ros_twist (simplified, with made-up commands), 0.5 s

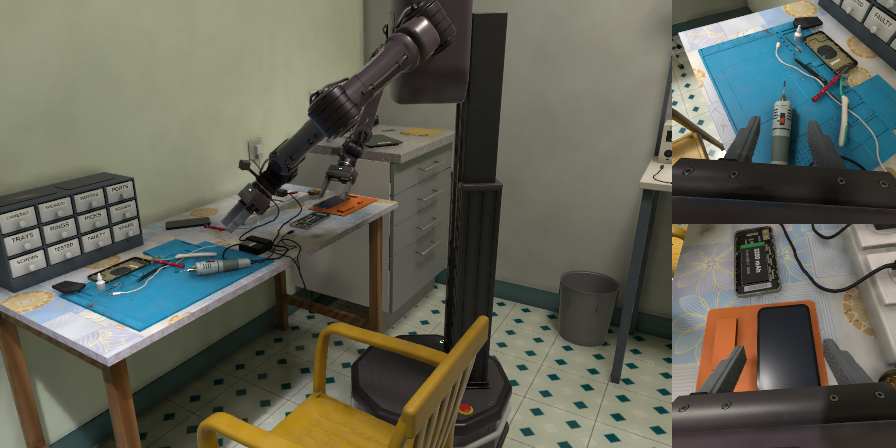R 312 -433 39, 39 58 -71, 82 -57 0, 87. L 579 155 136, 70 30 -65, 38 -92 -1, 52. Base. Camera 273 1504 603, 1 -94 -33, -100 -1 -2

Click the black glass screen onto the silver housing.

right_twist: {linear: {x: 0.001, y: 0.000, z: -0.021}, angular: {x: 0.00, y: 0.00, z: 0.00}}
right_gripper: {position: 0.087}
left_twist: {linear: {x: 0.000, y: 0.000, z: 0.000}, angular: {x: 0.00, y: 0.00, z: 0.00}}
left_gripper: {position: 0.052}
cmd_vel: {linear: {x: 0.000, y: 0.000}, angular: {z: 0.000}}
